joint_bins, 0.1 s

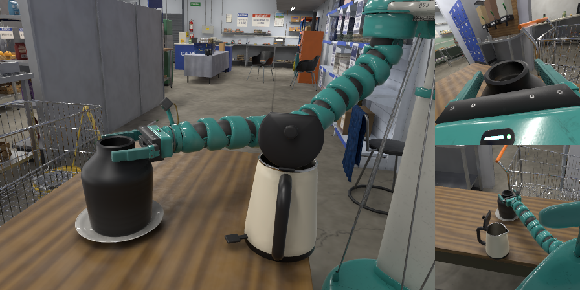R joints 17 20 -8 9 -25 -2 16, 993 -264 195, 99 -10 0, -10 -99 0, 110. Torso joints 569. Camera 1170 388 431, -54 -77 -33, -82 57 3

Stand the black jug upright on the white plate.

127 128 129 128 128 128 129 162 128
